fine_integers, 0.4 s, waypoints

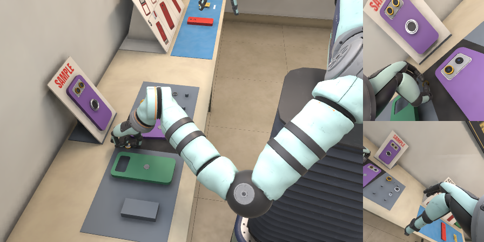R 407 -34 272, 0 0 -100, 100 0 0, 81, tips 13 -10 103, 18 89 104, 3 89 105. L 549 308 0, -1 -1 -100, -95 -31 1, 5, tips 15 -26 90, 15 -50 92, 6 -37 57. Camera 209 797 660, 25 -67 -70, -94 -35 0
40697,-3398,27170,22198,22216,8,8060,1261,-1030,10331,1783,8900,10427,340,8949,10526,54883,30824,-20,25307,-18460,-37,486,1478,-2596,9003,1506,-5022,9152,557,-3663,5715

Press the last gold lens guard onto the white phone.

40697,-3389,27174,22198,22215,0,8060,1259,-1023,10334,1784,8896,10429,337,8945,10527,55112,28459,3580,25314,-18468,-35,0,1477,-3194,8864,1606,-4519,8955,558,-3665,5533
